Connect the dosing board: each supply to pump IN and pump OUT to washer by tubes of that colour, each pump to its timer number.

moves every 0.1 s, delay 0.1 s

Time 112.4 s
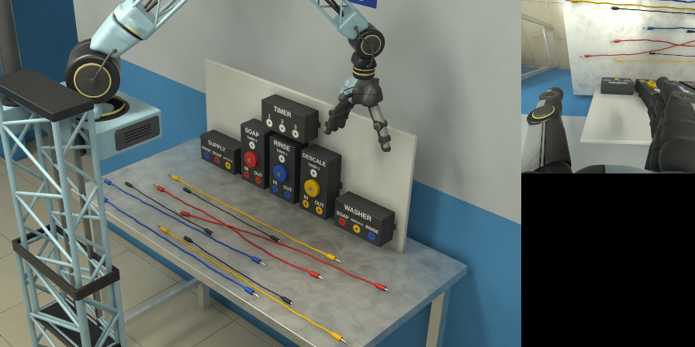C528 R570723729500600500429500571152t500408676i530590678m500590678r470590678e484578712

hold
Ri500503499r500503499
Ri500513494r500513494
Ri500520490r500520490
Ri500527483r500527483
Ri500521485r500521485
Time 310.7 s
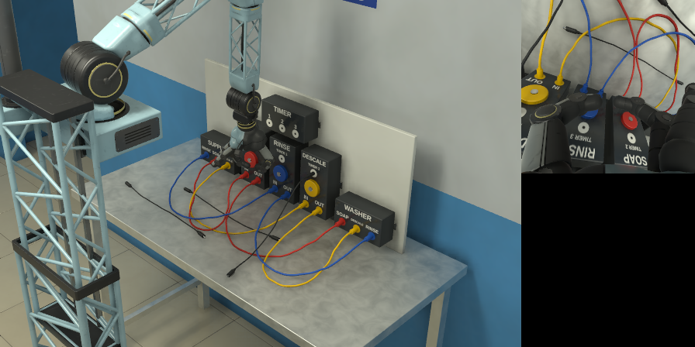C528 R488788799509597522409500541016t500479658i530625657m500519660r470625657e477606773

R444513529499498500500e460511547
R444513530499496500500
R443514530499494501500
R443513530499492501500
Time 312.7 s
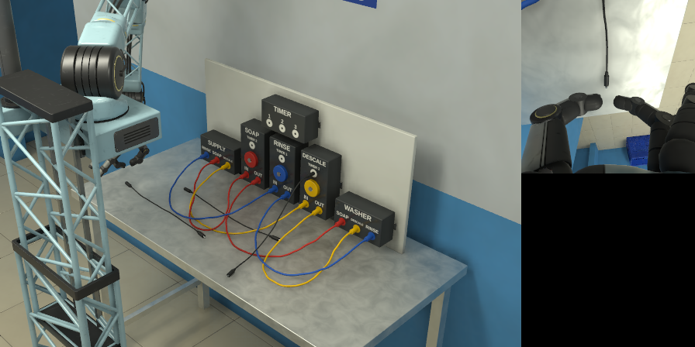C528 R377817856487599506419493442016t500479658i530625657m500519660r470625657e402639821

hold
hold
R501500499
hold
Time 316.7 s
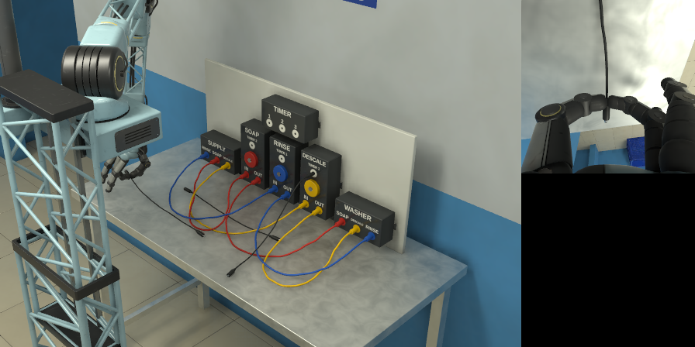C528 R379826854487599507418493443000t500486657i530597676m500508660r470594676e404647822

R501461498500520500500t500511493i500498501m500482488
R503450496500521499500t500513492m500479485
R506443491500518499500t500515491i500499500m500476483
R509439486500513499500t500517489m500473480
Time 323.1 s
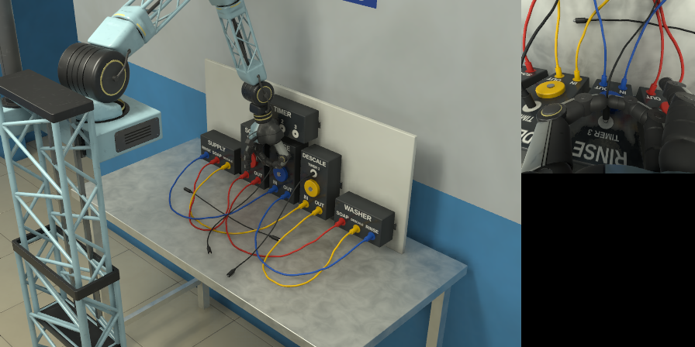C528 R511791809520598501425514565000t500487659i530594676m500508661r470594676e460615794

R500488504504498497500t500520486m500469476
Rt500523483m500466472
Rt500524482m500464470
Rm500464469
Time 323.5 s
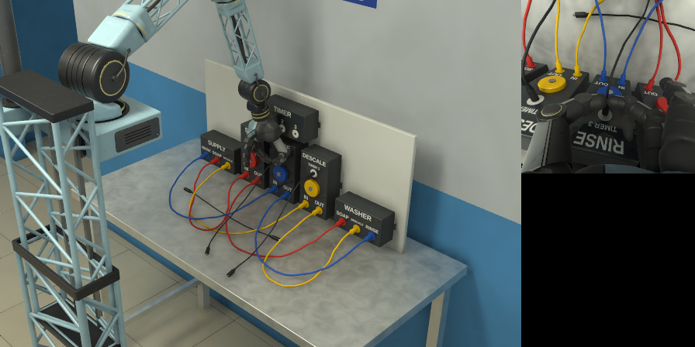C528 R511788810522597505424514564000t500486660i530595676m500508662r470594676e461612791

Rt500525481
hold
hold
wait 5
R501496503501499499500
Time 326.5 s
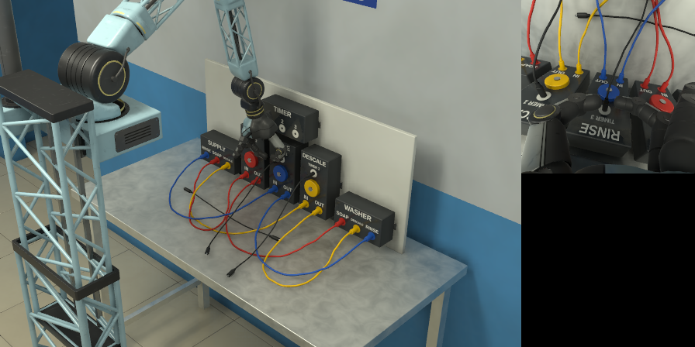C528 R507782806525596510423514563018t500478657i530623658m500520660r470623658e462604785

R494494494
hold
hold
hold
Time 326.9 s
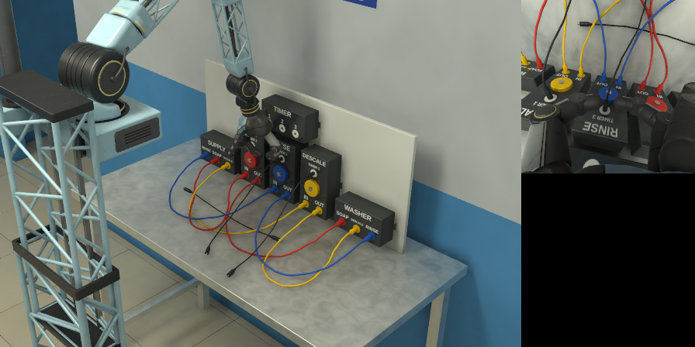C528 R504779803525596510423514563018t500478657i530623658m500520660r470623659e461601784

hold
R500498500500495500500
R500497500500489500500
R501495499500482500500
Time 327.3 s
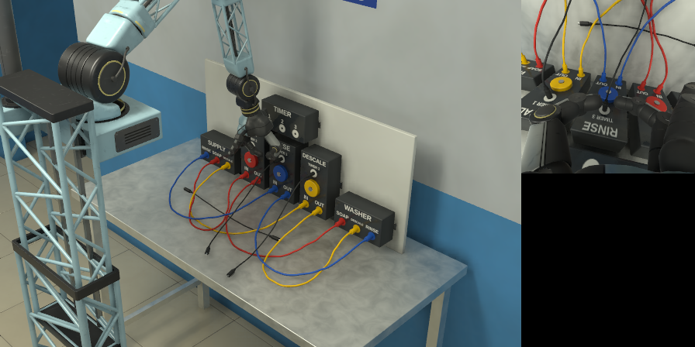C528 R504779803525596511420514559018t500478657i530623658m500520660r470623659e462600782

R498496500500477500500
R486503508500477502500
R472513517500479503500
R460522525499481504500
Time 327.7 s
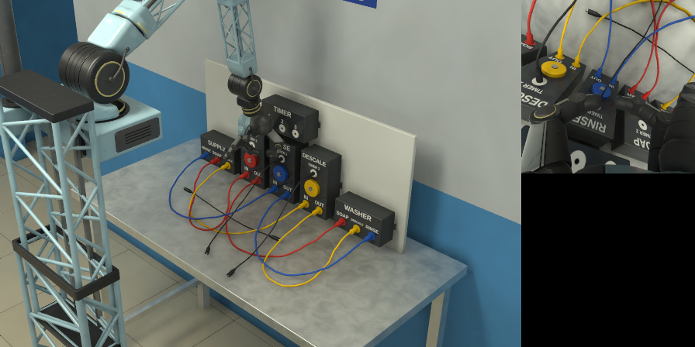C528 R502778805520596517407514535018t500478657i530623658m500520660r470623659e468599776

R453526529499482505500
R451527529499482505500
R451527529498481504500
R450527530498480504500
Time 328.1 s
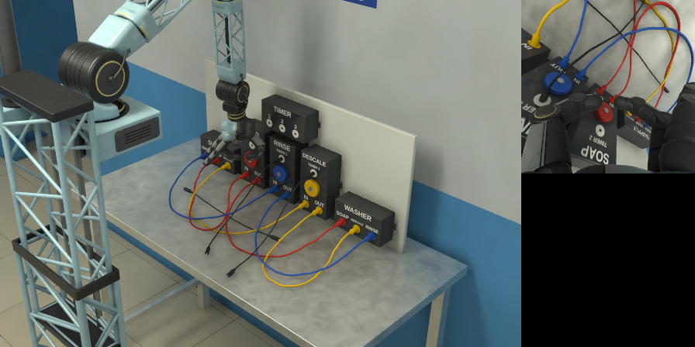C528 R480790817508598519400507504018t500478657i530623658m500520660r470623659e465610787

R450526531498478505500
R451525530497474505500
R453524530497472504500
R452524531497471503500
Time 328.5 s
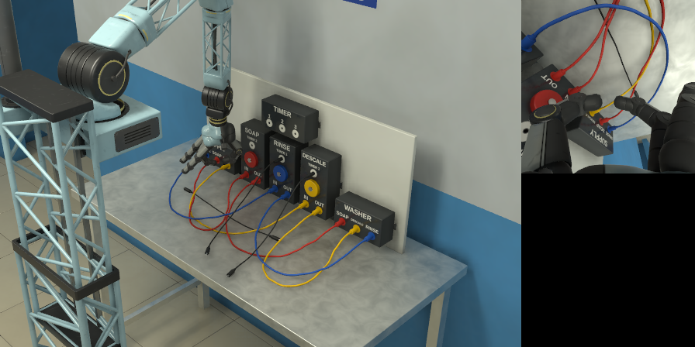C528 R459801830496599515405501469018t500478657i530623658m500520660r470623659e461622796

R453524530497471503500e486529521
R457523526497473503500
R464523522498477503500
R479525513499486502500
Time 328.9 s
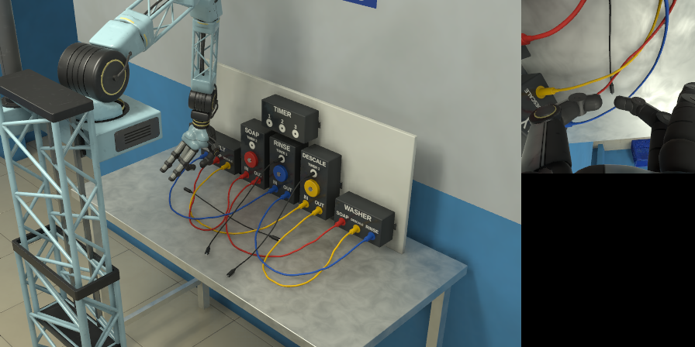C528 R440811842487599507425495434018t500478657i530623658m500520660r470623659e455634804

R491525506
R499516501
hold
R501499499500500500500
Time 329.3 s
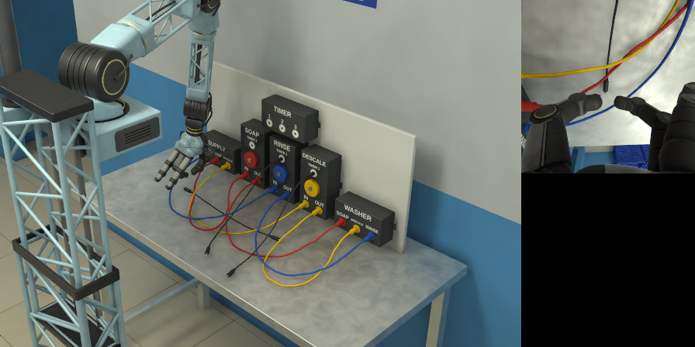C528 R436820844486599505431494428018t500478657i530623658m500520660r470623659e455641806

R500500499
hold
R500500500
hold
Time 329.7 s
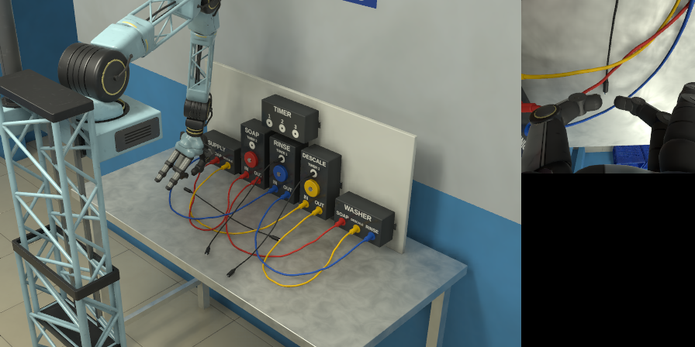C528 R436820844486599505431493428018t500478657i530623658m500520660r470623659e455641806

hold
R499502501500496500500t500498500m500502500
R497504503500490500500t500497500m500503500
R496506504500486500500
R495508505500484500500
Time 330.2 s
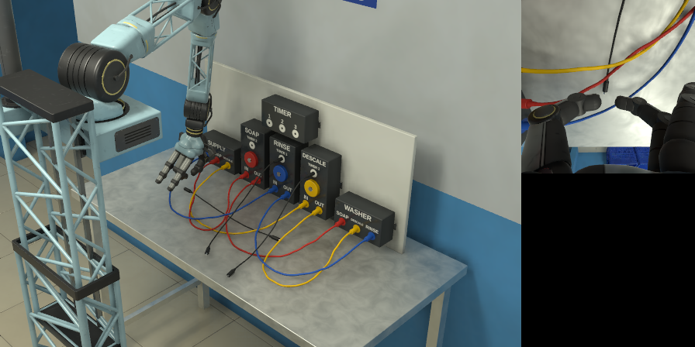C528 R435821845485599503440493420022t500476658i530623658m500522660r470623659e455644806

R494508505500483500500
R494509505500483500500
R495516504500486500500
R497523503500490500500e506527500
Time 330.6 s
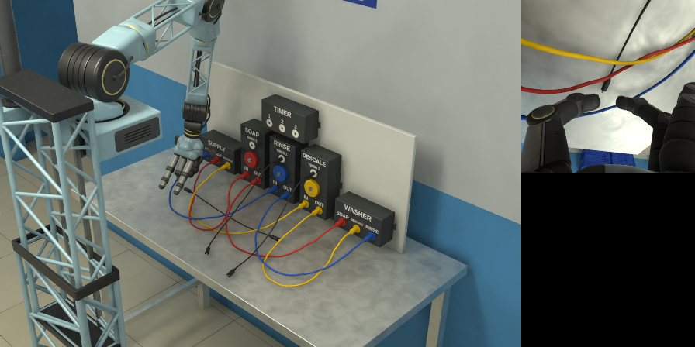C528 R432826847485599499461493408023t500476658i530623658m500522660r470623659e456650807

R499525501500495500500e505527500
R500522500t500502500m500499500r500502498e501521501
R502516498501503500500t500503500i500501499m500498500r500501499e500514501
R504510496501507500500t500505499i500499501m500495498r500499501e501507500
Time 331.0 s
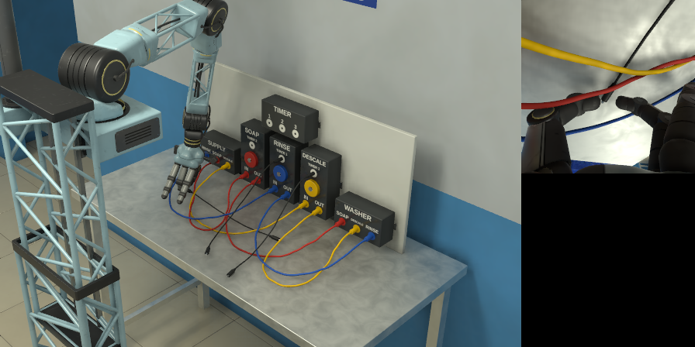C528 R432835847485599498465493407022t500476658i530623658m500522660r470622659e457658807

R507505493500512500500t500500501i500502498m500499500r500502498
R508503491500515500500r500503497
R508504491500514500500
R507503493500511500500t500499500i500503497r500504496
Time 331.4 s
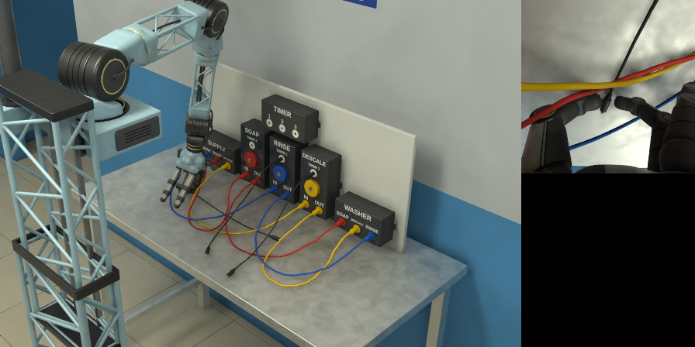C528 R435837845485599501449493414019t500478658i530622659m500520659r470621660e458660807

R504503495500507500500
hold
Rt500498501r500505496
Rt500502501i500502498m500497500r500503497
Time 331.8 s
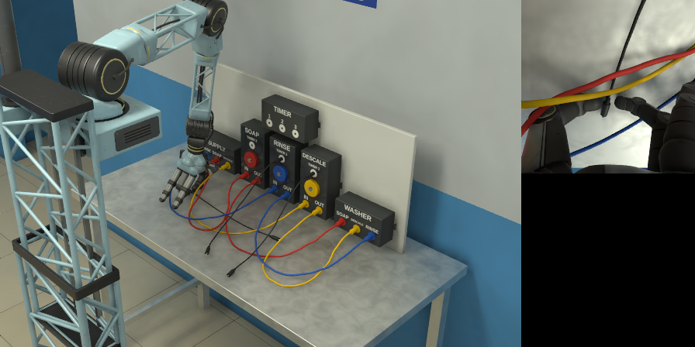C528 R436837844486599503443494418019t500478657i530622659m500520660r470622660e457659807

Rt500504501m500496500
Rm500496500
Rt500503501i500503497m500496500
Rt500503501m500496500
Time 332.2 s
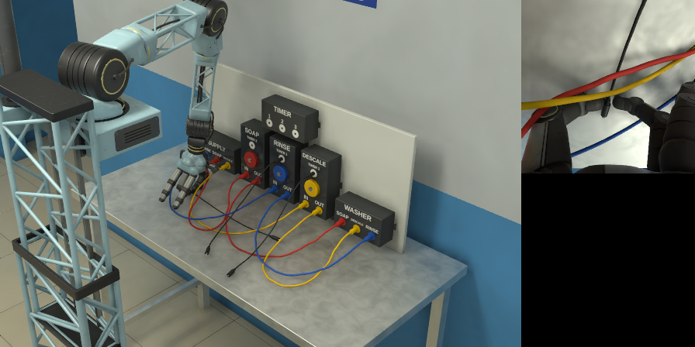C528 R436837844486599502443494418012t500481657i530621660m500517660r470624657e457659807

Rm500496500
Rt500503501m500496500
Rt500503501m500496501
Rt500498501m500499501
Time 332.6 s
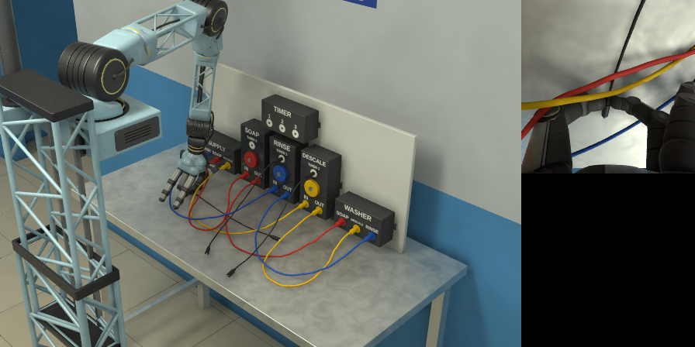C528 R436837844486599502443494418004t500485657i530621661m500512660r470624657e457659807

Rt500506497i500502498m500488493r500497503
Rt500515491i500499501m500476483r500493506
Rt500521487i500495504m500469475r500493506
R499498500i500493505m500470477r500492506
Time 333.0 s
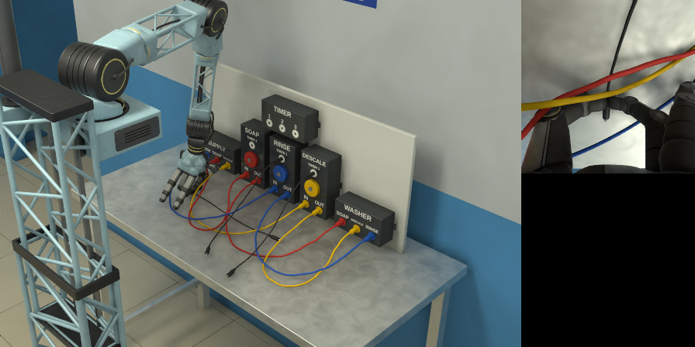C528 R436838843485599502442493418000t500486656i530618663m500509659r470619662e457660807

R497493502t500520487i500493505r500492506
R496488504i500492505m500469476r500492506
R496483505t500519488i500492505m500470477r500492505
R498481504t500519487i500492505m500469476r500492505
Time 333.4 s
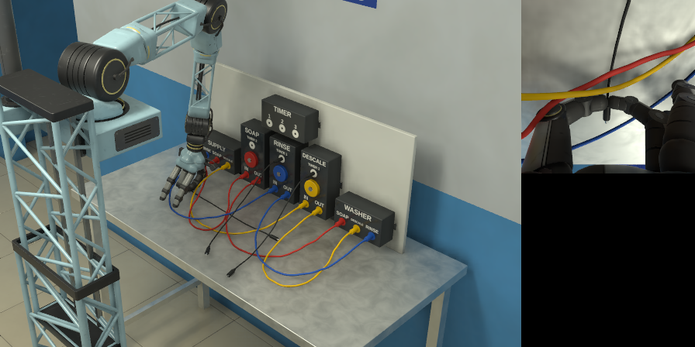C528 R435833844485599502442493419000t500487657i530608670m500509660r470610669e457656807

R499481503t500520486i500492505m500467474r500492505
R500485502i500493504r500492505
Rt500521486i500496502r500494503
Rt500520487i500498501m500468476
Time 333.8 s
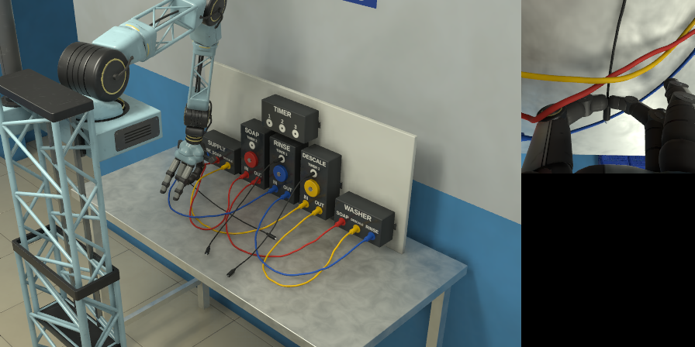C528 R434828845485599502442493419000t500488657i530600674m500509660r470600674e457650807

R500499500t500520486i500498501m500468475r500498501
Rt500521485i500498501m500466473r500497501
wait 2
Ri500499500m500466472r500498500
R498498501501503500500
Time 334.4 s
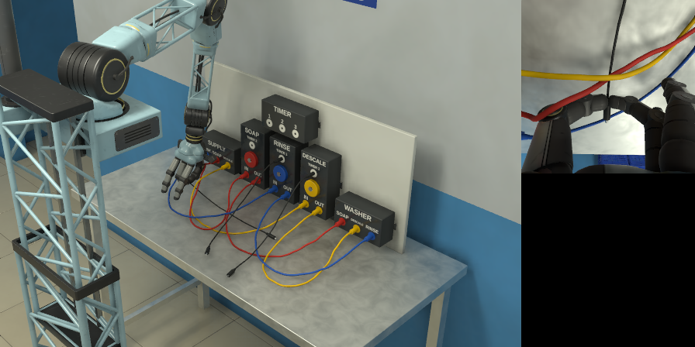C528 R434828845485599502442493419000t500488658i530598675m500509661r470595676e457651807

R494495504501508500500
R489492508500514500500i500498501
R485490512500518499500
R483485512500518499500
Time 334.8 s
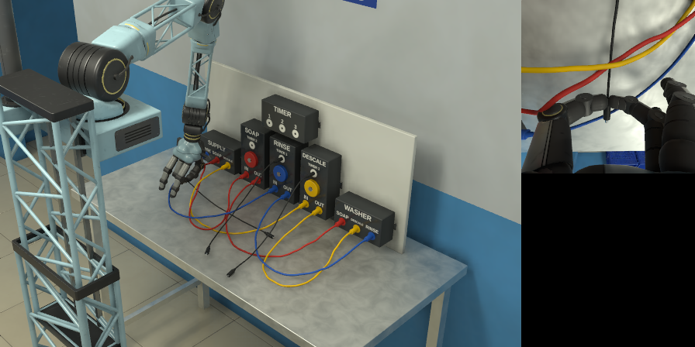C528 R431825848485599505431493428000t500488658i530596676m500509661r470594676e451647809

R482476510500514500500
R483465505
R486452501500498500500
R486442497500494499500i500499500m500467474r500500501e486446489
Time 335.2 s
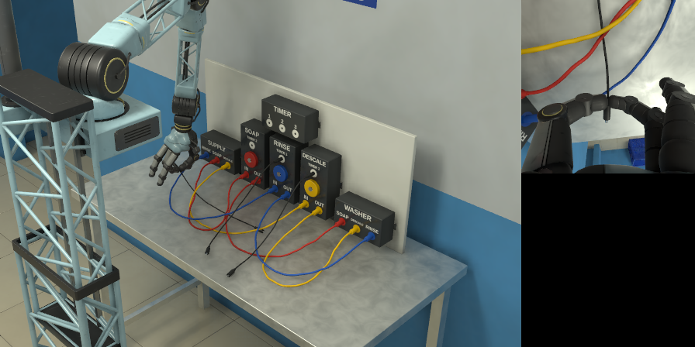C528 R424814851486599507421494440000t500488658i530595677m500509661r470594676e444633810

R488438495500494499500e487443484
R492437493499498500500m500466472e490443480
R497437490499503500500e492444476
R502438487499508500500
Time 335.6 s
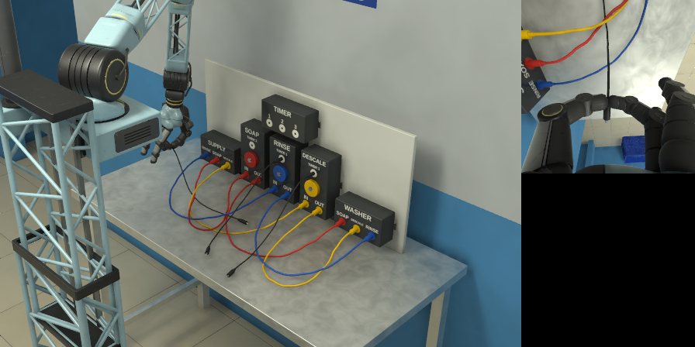C528 R420791849487599507424495435000t500488658i530594677m500509661r470594677e439615804

R507440484499512500500
R511440481499516499500
R512442478499518499500
R511444474499519499500
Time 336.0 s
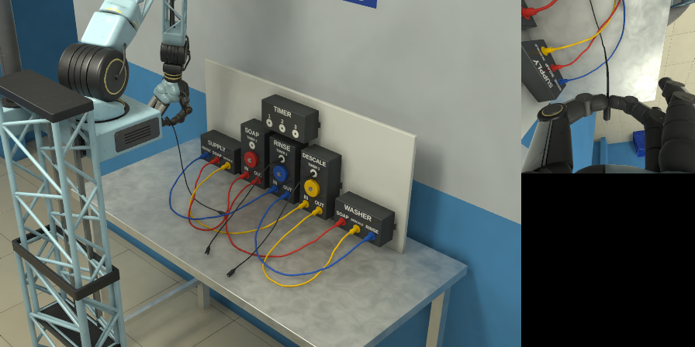C528 R423762842490599509412496452000t500488658i530594677m500509661r470594677e434585787

R509448469498519500500
R507454465498519500500e481458460
R505461463497517500500
R502468462496516500500
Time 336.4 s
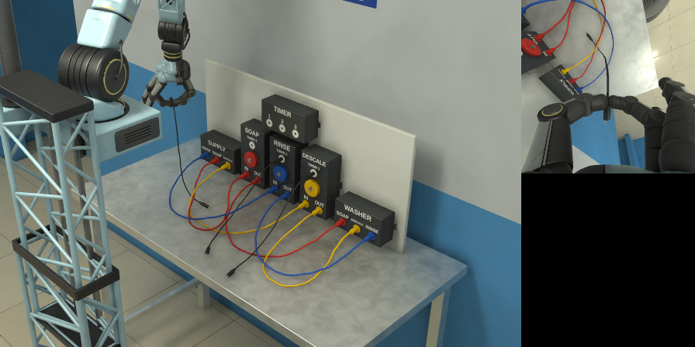C528 R426743830493599510403496475000t500488658i530594677m500509661r470594677e429571773

R501473460495515500500
R500477457494515500500
R498479455494515500500
R497481454494514499500
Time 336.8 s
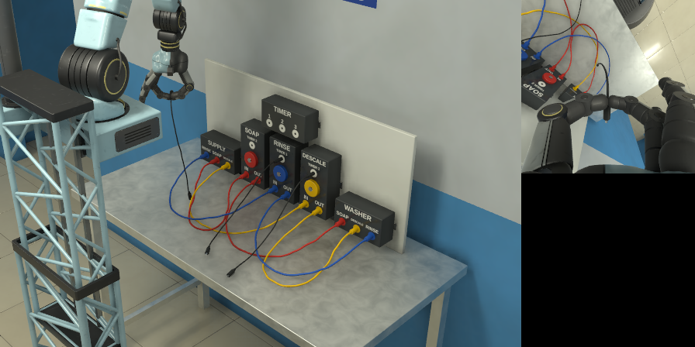C528 R427730811495600505400495501000t500488658i530594677m500509661r470594677e420556755

R498482454495514499500
R502487455496516499500
R509495457496519499500
R518509472497519499500
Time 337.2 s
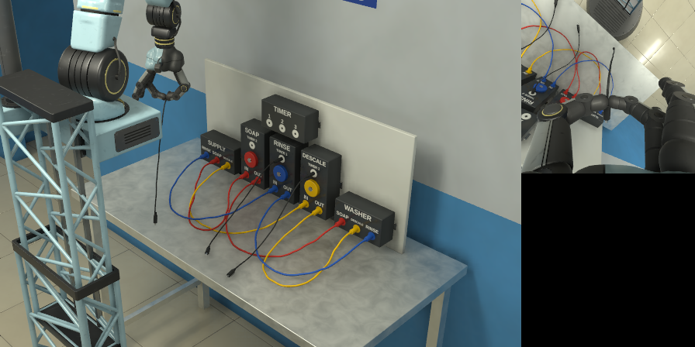C528 R427724791497600501403497524000t500488658i530594677m500509661r470594677e414550743

R527526497498516499500
R533538516499513498500
R534543526500510498500
R532542528502508498500
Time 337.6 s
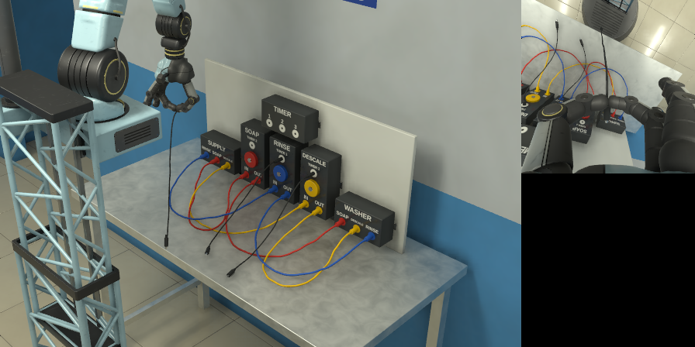C528 R438735791499600499411499545000t500488658i530594677m500509661r470594677e424559759

R532542529503508497500
R533543530504508497500
R533545532504507497500
R533545532503507497500
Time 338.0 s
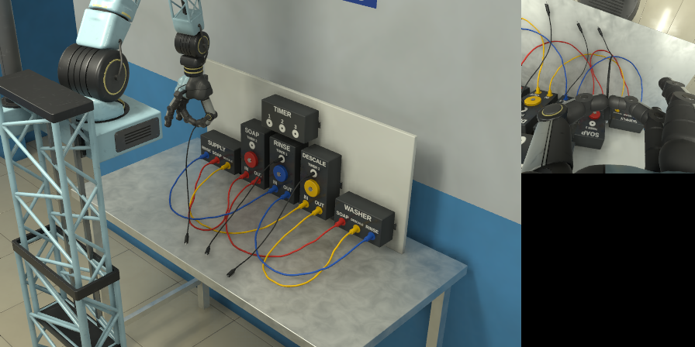C528 R452753803501600503417500556000t500488658i530594677m500509661r470594677e436575776

R533544531503507497500
R532543532503508498500
R533543532503508498500
R532542531502507498500
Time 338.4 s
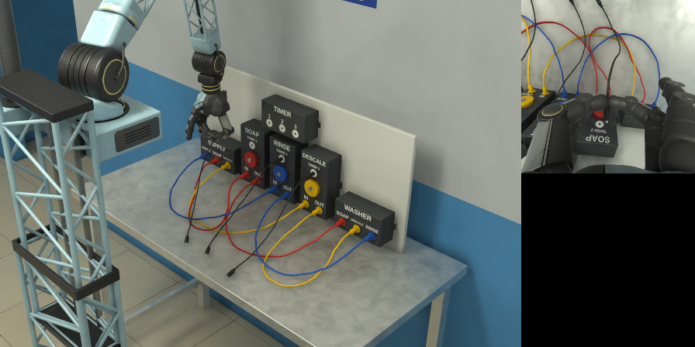C528 R466772817505600505424500565000t500488658i530594677m500509661r470594677e446594789

R529536528501506499500e511540522
R525527525501504499500
R521516522
R517508517
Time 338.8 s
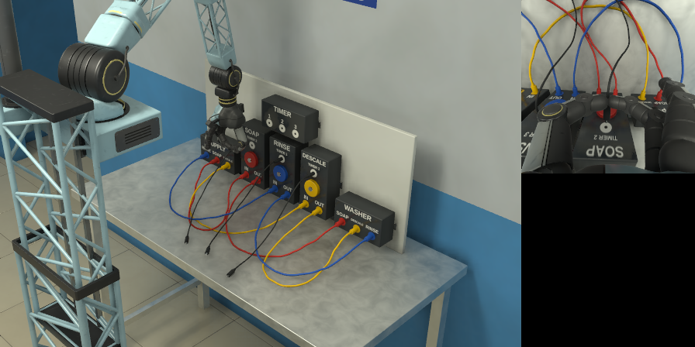C528 R478786828506600505429501571000t500488658i530594677m500509661r470594677e450609796

R510502510m500466473
Rt500519486m500469476
Rt500516489i500497501m500473481r500497501
Rt500513491i500494502m500478485r500495502
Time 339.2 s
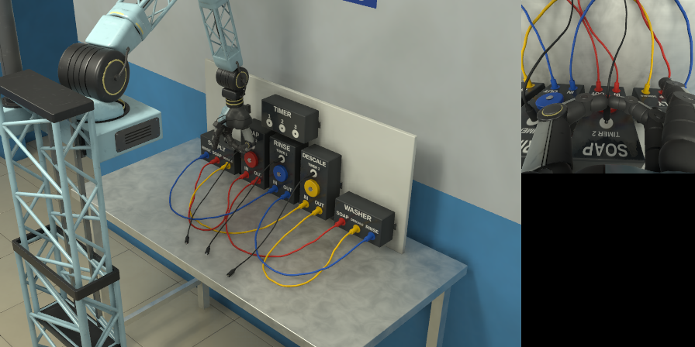C528 R481787832506600506429501571000t500488658i530594677m500509661r470594677e450610796

Rt500511493i500496501m500482488r500496501
Ri500501500r500500499
Rr500503499
Ri500504499r500504499
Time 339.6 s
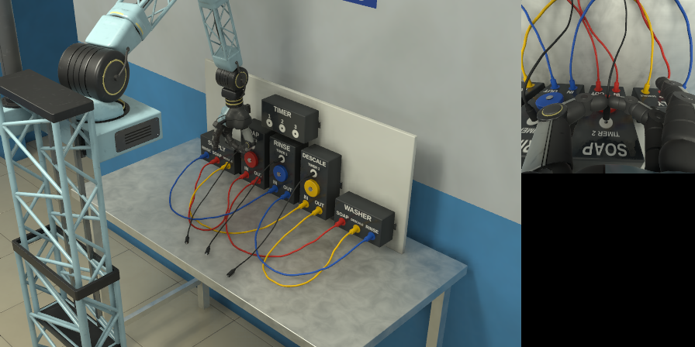C528 R481787832507600506429501571000t500487658i530591678m500509661r470590678e450610796

R501501500
R504506503500499500500
R507510505500497501500
R508510506
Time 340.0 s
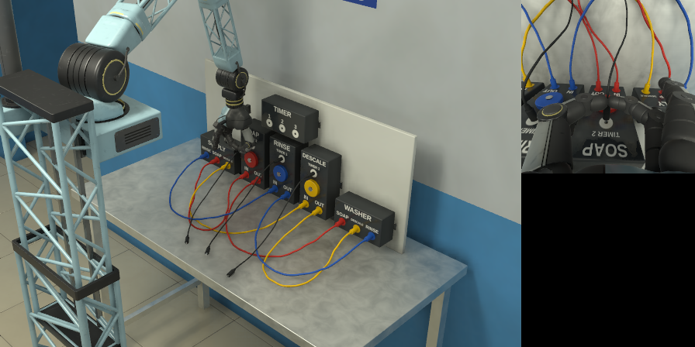C528 R482788832507600506429501570000t500487658i530594677m500509661r470594677e451611797

R508507506
R505506506
R504504506
R503503505i500501499m500481488r500501499
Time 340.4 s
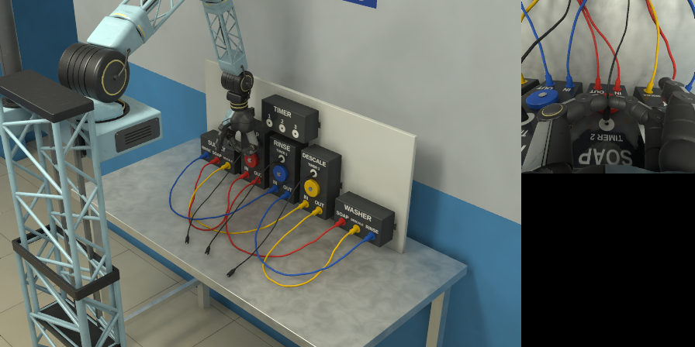C528 R485792834505600506427500569000t500487658i530594677m500509661r470594677e454615797

R503500503501500499500
R502495502502501498500t500514491m500478485
R501490502503501496500t500516489m500474481
R501487503505501495500t500518487m500471478
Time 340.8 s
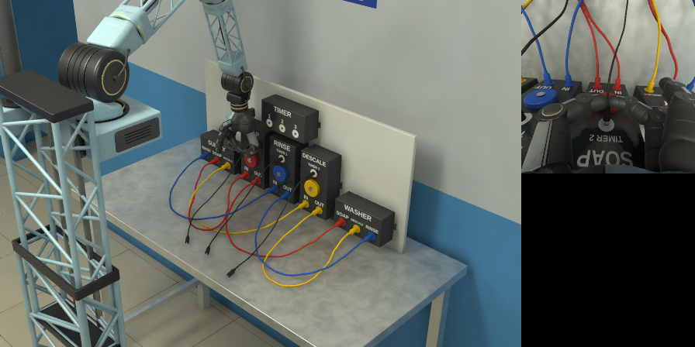C528 R485791835507599508428500569000t500488658i530594676m500509661r470595676e453614798

R502487503505501496500t500520486m500469475
R503491502503501497500t500522483m500466471
Rt500523482m500465470
hold
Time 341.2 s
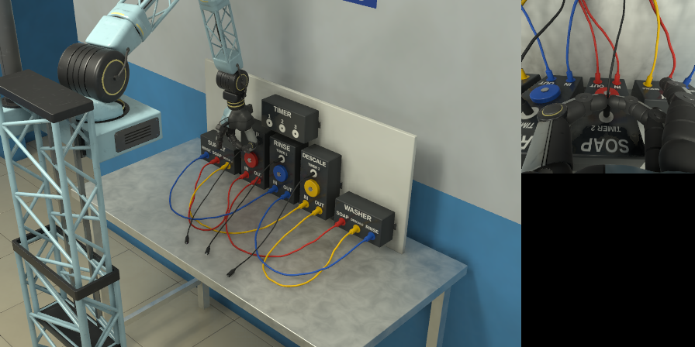C528 R485789835512599512429500570000t500487659i530595676m500509662r470595676e451612797

hold
R504495503503501497500
R505493504506501495500
R507493507505501495500
